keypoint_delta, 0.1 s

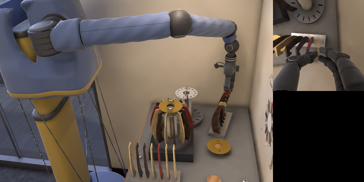R 447 865 1405, -3 100 -4, 45 5 89, 0, tips 0 -12 176, 15 10 177, -15 9 178. Base. Camera 1071, -5 51 86, 100 10 0

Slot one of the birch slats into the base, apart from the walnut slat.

R500480499500500499500500499t500528484i500479490m500476488 B500500500
